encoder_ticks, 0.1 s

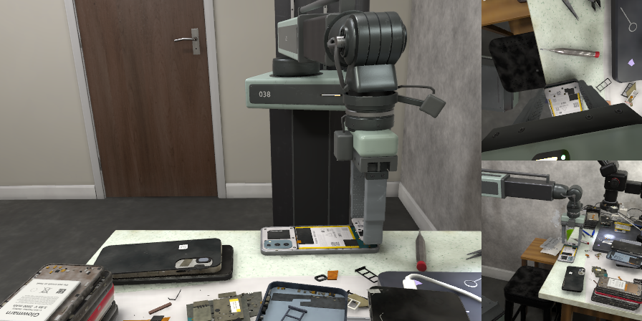R joints -25 205 0 -90 -87, 705 313 31, 0 1 -100, 93 38 0, 70. Torso joints 591. Camera 1273 392 303, -86 -42 -29, -42 91 -5
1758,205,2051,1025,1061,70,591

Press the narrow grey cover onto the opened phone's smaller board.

1758,205,2051,1025,1061,63,586
